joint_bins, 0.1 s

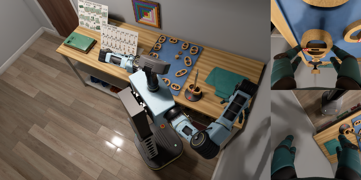R joints 15 134 11 108 -40 99 110, 332 -340 492, 0 0 -100, 0 100 0, 112, tips 19 -66 131, 19 66 131, -19 66 131, -19 -66 131. L joints 82 127 -132 124 -66 36 -1, 211 365 57, 32 -49 -81, 84 55 0, 69, tips 19 44 132, 19 -41 131, -19 -49 131, -19 49 131. Torso joints 758. Base. Camera -192 -544 1504, 13 51 -85, 86 -48 -16

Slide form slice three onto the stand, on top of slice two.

128 128 128 128 128 128 128 255 128 128 128 128 128 128 128 128 128 128 128 128 125 131 146 137 129 139 138 125 128 128 128 128 128 128 128 128 128 128 128 128 128 128 128 128
